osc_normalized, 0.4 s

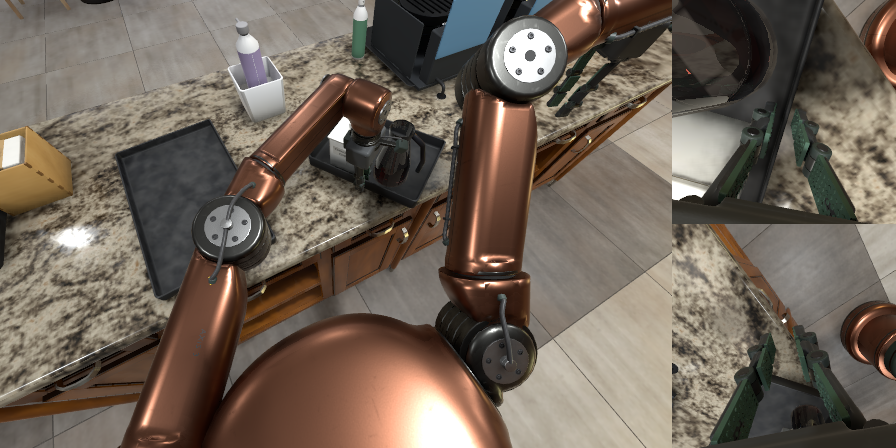R 400 -750 230, -1 0 -100, -94 34 1, 26. L 548 -321 31, 5 -8 -100, -54 83 -9, 23. Camera 163 -31 642, 42 -23 -88, -47 -88 0

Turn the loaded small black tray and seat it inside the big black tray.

[0.001, 0.000, 0.000, 0.000, 0.000, 0.000, 0.62, 0.001, 0.005, -0.003, -0.011, 0.007, 0.000, 0.99]
